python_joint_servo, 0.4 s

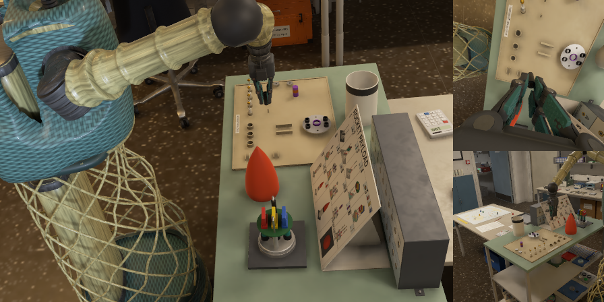R joints 117 22 50 116 -78 -54 3, 616 -7 239, 1 0 -100, 98 -20 1, 13. Torso joints 796. Base. Camera 419 -1478 1349, 2 74 -67, 98 -14 -13
arm.servo_j([2.040, 0.382, 0.870, 2.032, -1.361, -0.948, 0.060])
arm.gripper.move(0.013)
torso.move(0.796)
base.move(0.000, 0.000, 0.000)

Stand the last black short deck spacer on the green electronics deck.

arm.servo_j([2.125, 0.577, 0.789, 2.143, -1.382, -0.971, -0.044])
arm.gripper.move(0.000)
